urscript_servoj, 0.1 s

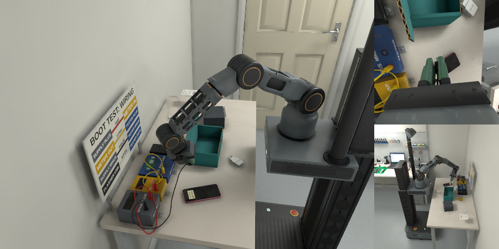R joints -31 54 76 -11 78 -58, 480 212 949, -30 -39 -87, -95 1 33, 11. Torso joints 583. Base. Camera 306 1020 1682, 18 -81 -56, -98 -19 -4
servoj([-0.5396, 0.9485, 1.3187, -0.1864, 1.3660, -1.0091])
rq_move(226)
set_torso([0.583])
set_base([0.000, 0.000, 0.0000])

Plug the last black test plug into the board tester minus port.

servoj([-0.4437, 0.9391, 1.2621, -0.0817, 1.2954, -1.3356])
rq_move(255)
set_base([0.000, 0.000, -0.0001])
